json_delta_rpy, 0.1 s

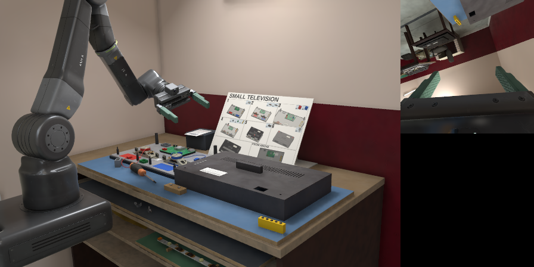R 450 -154 284, -8 -94 -33, 96 -16 24, 110. Base. Camera -338 -994 482, 68 69 -23, 71 -71 -4

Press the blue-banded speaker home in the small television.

{"arm": {"position": {"x": 6.2, "y": 30.8, "z": 1.7}, "rotation": {"roll": 6.4, "pitch": -7.7, "yaw": -1.1}}}
